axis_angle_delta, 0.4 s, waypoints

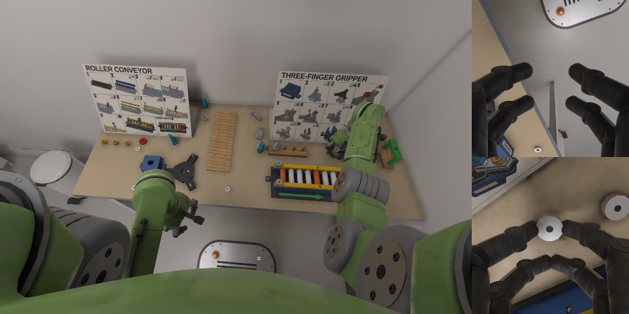R 562 -390 33, 1 0 -100, -50 -87 0, 17, tips 19 -17 146, 18 17 146, -18 6 142, -18 -5 142. L 216 179 150, 0 0 -100, -94 35 0, 33, tips 19 24 146, 18 -25 146, -18 -24 146, -18 24 147. Base. Camera 97 4 803, 47 4 -88, 8 -100 0

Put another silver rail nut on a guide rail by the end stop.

right position: -4.0 -0.9 6.2; rotation: 0.00 0.02 -1.00 17.9; gripper: 0.3; thumb: 0.0 1.5 -0.6; index: 0.0 -2.2 -0.9; middle: 0.0 -1.2 -0.5; ring: 0.0 1.0 -0.5
left position: 0.0 0.0 0.0; rotation: -0.50 -0.87 -0.01 0.1; gripper: 3.4; index: 0.0 0.0 0.0; middle: 0.0 0.0 0.0; ring: 0.0 0.0 0.0
base: 0.0 -0.1 0.0
